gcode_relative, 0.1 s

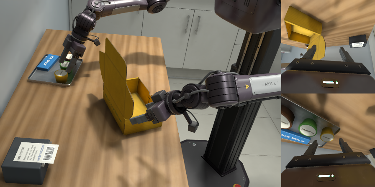R 677 -367 80, 47 -1 -88, 3 100 0, 74. L 625 148 178, 31 -68 -67, 91 41 0, 80. Base. Camera 1077 735 784, -48 -65 -58, -84 54 10

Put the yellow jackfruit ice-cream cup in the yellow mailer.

T1 G91 G1 X4.5 Y-1.1 Z-8.9
